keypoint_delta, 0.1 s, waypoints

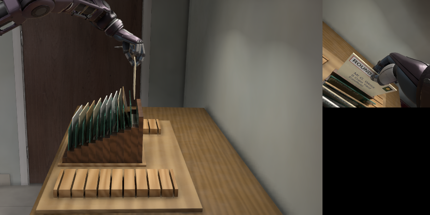R -79 199 1280, 13 99 -5, 99 -13 5, 0, tips 12 34 104, 20 44 105, 5 45 105, -8 36 47, -18 35 43. Base. Camera 521, 1 26 96, 100 -4 0

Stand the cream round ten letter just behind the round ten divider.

R508541498486501505495502505t503511496i499493497m499494497r499498501l500500500 B500501500
